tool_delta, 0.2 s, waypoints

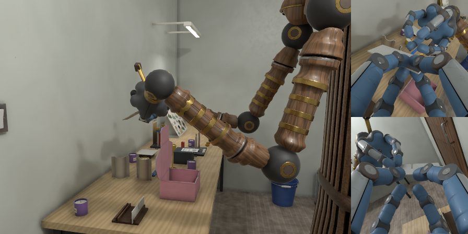R -119 121 1098, -27 1 -96, -23 97 8, 25, tips 0 -23 178, 21 0 177, 0 21 177, -21 0 178. L -107 108 1000, -23 31 92, 32 -87 38, 5, tips 0 12 178, 12 0 178, -1 -12 178, -13 0 178. Base. Camera 514, 0 14 99, 100 0 0

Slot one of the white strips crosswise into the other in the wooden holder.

R501500500500500500504t500499501i504500501m500504501r497500501 L501513497497502490495t500491495i486499492m502512493r514503492 B500500500
